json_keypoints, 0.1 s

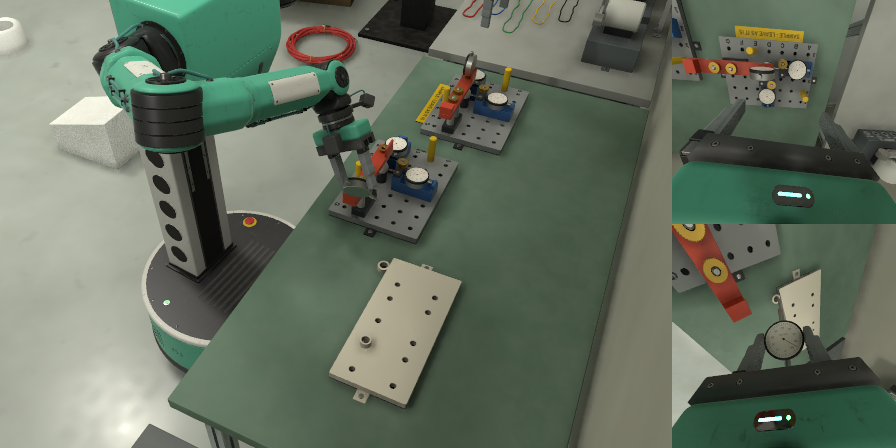R 543 -141 184, 50 -21 -84, 86 6 50, 55. L 551 502 272, 0 0 -100, 0 100 0, 110. Base. Camera 1019 -975 1028, -38 60 -71, 85 53 0
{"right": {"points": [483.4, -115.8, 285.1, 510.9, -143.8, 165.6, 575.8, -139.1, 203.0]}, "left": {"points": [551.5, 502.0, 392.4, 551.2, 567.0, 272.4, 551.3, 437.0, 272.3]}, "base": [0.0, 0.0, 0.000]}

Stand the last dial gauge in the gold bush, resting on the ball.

{"right": {"points": [469.2, -89.8, 295.8, 507.3, -119.4, 181.4, 560.2, -99.7, 211.9]}, "left": {"points": [551.4, 502.3, 392.4, 551.2, 567.2, 272.3, 551.3, 437.2, 272.4]}, "base": [0.2, 0.1, 0.000]}
